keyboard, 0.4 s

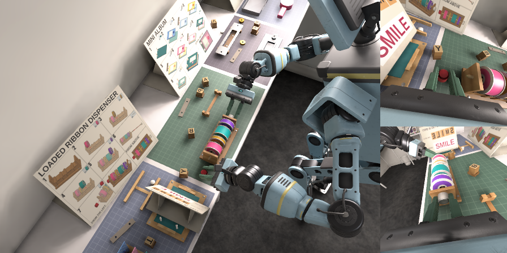R 160 1182 831, -38 47 -80, -90 1 44, 24. L 45 1196 580, -70 60 39, 42 -9 90, 25. Base. Camera 1235, -1 84 55, 100 1 0

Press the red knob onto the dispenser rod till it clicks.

R> x24 L> r10 w1 i6 q9 l12 x25
